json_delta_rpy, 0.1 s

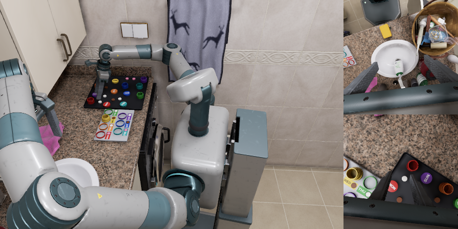R 675 -455 961, 28 19 -94, 54 -84 -1, 50. L 476 216 1300, 0 0 -100, 0 100 0, 128. Base. Camera -9 654 1918, 17 -72 -67, -98 -22 -1

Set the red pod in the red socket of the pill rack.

{"right": {"position": {"x": 7.1, "y": -2.9, "z": -5.6}}}
